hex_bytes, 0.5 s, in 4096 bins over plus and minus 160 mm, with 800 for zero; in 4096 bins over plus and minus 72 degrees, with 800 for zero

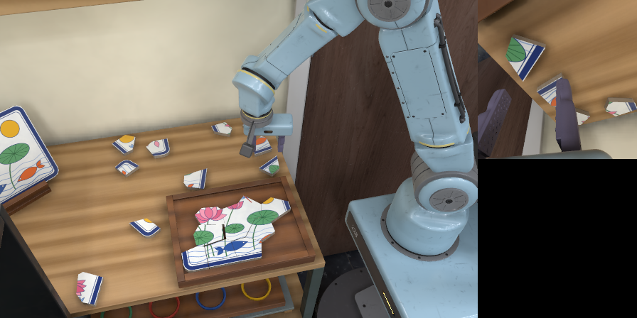R 35 737 739, 1 100 5, -100 0 2, 50. Base. Camera 1648, 0 73 69, 100 1 0

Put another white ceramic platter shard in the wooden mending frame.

6898359567F28436CA4F3800800800
